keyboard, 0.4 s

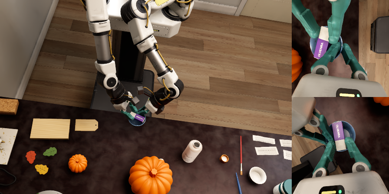R 86 1001 574, 55 80 -23, -37 -1 -93, 20. L 122 1025 594, -56 82 -12, 31 34 89, 2. Camera 1126, 12 83 55, 99 -14 0

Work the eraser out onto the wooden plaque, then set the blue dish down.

R> a10 r10 w2 x20 L> x2
